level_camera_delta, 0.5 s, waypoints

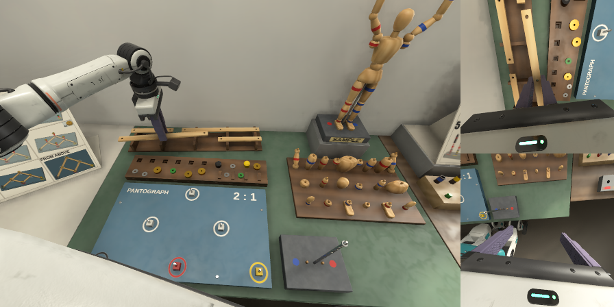R 387 266 30, 0 100 0, 96 0 -28, 128. L -232 467 482, 0 100 1, 10 1 -100, 19. Base. Head 16 50. Camera 566, 0 76 65, 100 0 0

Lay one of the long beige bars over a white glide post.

R500500500 L506482298498450499481 B500500500
